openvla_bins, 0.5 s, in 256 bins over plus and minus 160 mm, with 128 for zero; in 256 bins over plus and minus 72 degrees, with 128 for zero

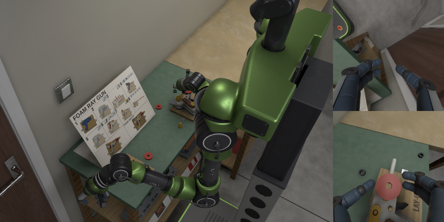R 120 -118 1764, 23 12 97, 96 11 -24, 54, tips 0 -36 133, 12 35 135, -12 35 135. L -284 342 1236, -28 63 72, -89 11 -45, 30, tips 0 24 146, 12 -24 146, -12 -23 146. Base. Camera 1281, 3 -68 -73

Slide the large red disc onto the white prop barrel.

128 129 128 128 128 128 86 128 132 124 128 122 125 128 123 125 128 128 128 128 128 128 62 128 128 128 128 128 128 128 128 128 128 128 128
